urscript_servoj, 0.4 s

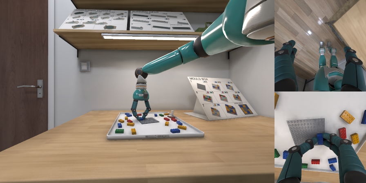R joints 121 97 -108 98 105 -71 -40, 488 -432 26, 0 2 -100, 48 88 2, 12, tips 0 -15 145, 12 14 147, -12 15 146. L joints 138 69 -84 103 -63 95 -26, 470 156 219, 0 0 -100, 0 -100 0, 126, tips 0 75 145, 12 -74 147, -12 -74 147. Torso joints 384. Base. Head -46 0. Camera 158 -64 160, 70 -72 0, -72 -70 0
servoj([2.1126, 1.6842, -1.8776, 1.7142, 1.8392, -1.2442, -0.6904]) # right
rq_move(230) # right
set_thumb([0.000, -0.015, 0.145]) # right
set_index([0.012, 0.014, 0.147]) # right
set_middle([-0.012, 0.015, 0.146]) # right
servoj([2.4066, 1.2121, -1.4734, 1.8033, -1.1036, 1.6612, -0.4509]) # left
rq_move(0) # left
set_thumb([0.000, 0.075, 0.145]) # left
set_index([0.012, -0.074, 0.147]) # left
set_middle([-0.012, -0.074, 0.147]) # left
set_torso([0.384])
set_base([0.000, 0.000, 0.0000])
set_head([-0.8002, -0.0014])

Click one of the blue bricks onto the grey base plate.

servoj([2.1144, 1.6879, -1.8737, 1.7156, 1.8392, -1.2519, -0.6906]) # right
rq_move(255) # right
set_thumb([0.000, -0.011, 0.144]) # right
set_index([0.012, 0.010, 0.146]) # right
set_middle([-0.012, 0.012, 0.145]) # right
set_head([-0.7981, -0.0013])
